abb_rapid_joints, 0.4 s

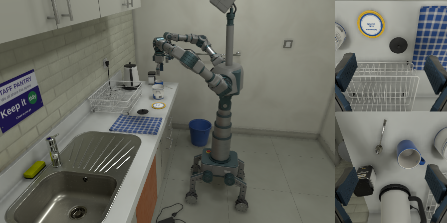R joints 138 41 -119 79 -59 98 -148, 525 -296 1169, 0 0 -100, 0 100 0, 96. L joints 142 29 -116 83 130 -97 46, 490 167 1209, 0 0 -100, 0 100 0, 96. Torso joints 321. Base. Camera 82 1803 1753, 19 -87 -45, -98 -21 -1
T_ROB_R: MoveAbsJ [137.7,41.1,-119.2,79.4,-59.3,98.1,-147.9], vmax, fine, tool0;
T_ROB_R: g_MoveTo 96.0;
T_ROB_L: MoveAbsJ [141.8,29.4,-115.8,82.8,129.9,-96.8,46.2], vmax, fine, tool0;
T_ROB_L: g_MoveTo 96.0;
Set_torso [321.2];
Set_base [0.0,0.0,0.0];

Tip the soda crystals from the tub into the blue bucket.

T_ROB_R: MoveAbsJ [136.7,39.3,-118.5,79.4,-58.8,97.3,-145.6], vmax, fine, tool0;
T_ROB_R: g_MoveTo 56.0;
T_ROB_L: MoveAbsJ [141.8,29.5,-115.8,82.9,129.9,-96.8,46.2], vmax, fine, tool0;
